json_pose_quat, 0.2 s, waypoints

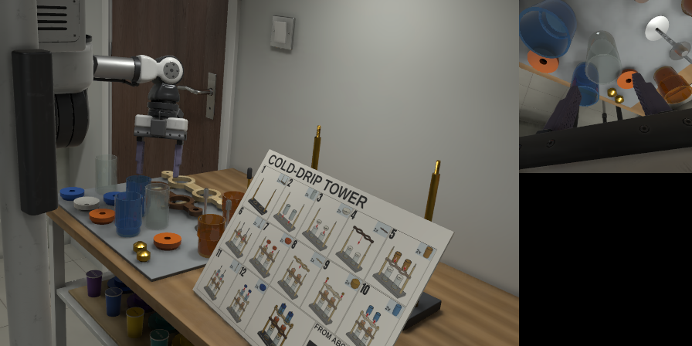R 650 197 143, -21 -15 -97, 57 -82 0, 71. Base. Camera -218 -710 548, 77 56 -30, 60 -79 8
{"arm": {"position": [0.650, 0.197, 0.143], "rotation": [0.040, 0.946, 0.298, -0.124], "gripper": 0.071}, "base": [0.000, 0.000, 0.000]}

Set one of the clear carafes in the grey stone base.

{"arm": {"position": [0.650, 0.197, 0.117]}}
